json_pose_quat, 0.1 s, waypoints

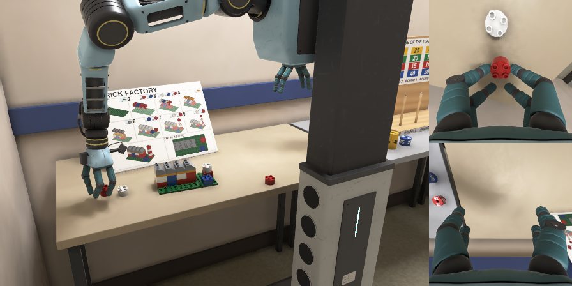R 367 -185 257, 0 0 -100, 0 100 0, 112, tips 19 -66 131, 19 66 131, -19 66 131, -19 -66 131. L 262 563 47, -3 9 -100, -94 -35 0, 28, tips 18 22 131, 19 -22 131, -19 -15 129, -19 15 129. Base. Camera -668 616 510, 85 -39 -35, -42 -91 -2
{"right": {"position": [0.367, -0.185, 0.257], "rotation": [0.000, 0.000, -1.000, -0.001], "gripper": 0.112, "thumb": [0.019, -0.066, 0.131], "index": [0.019, 0.066, 0.131], "middle": [-0.019, 0.066, 0.131], "ring": [-0.019, -0.066, 0.131]}, "left": {"position": [0.262, 0.563, 0.047], "rotation": [0.029, -0.821, 0.569, 0.039], "gripper": 0.028, "thumb": [0.018, 0.022, 0.131], "index": [0.019, -0.022, 0.131], "middle": [-0.019, -0.015, 0.129], "ring": [-0.019, 0.015, 0.129]}, "base": [0.000, 0.000, 0.000]}

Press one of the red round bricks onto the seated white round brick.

{"right": {"position": [0.367, -0.186, 0.257]}, "left": {"position": [0.262, 0.563, 0.050], "rotation": [0.027, -0.820, 0.570, 0.037], "gripper": 0.014, "thumb": [0.018, 0.019, 0.130], "index": [0.019, -0.017, 0.129]}}
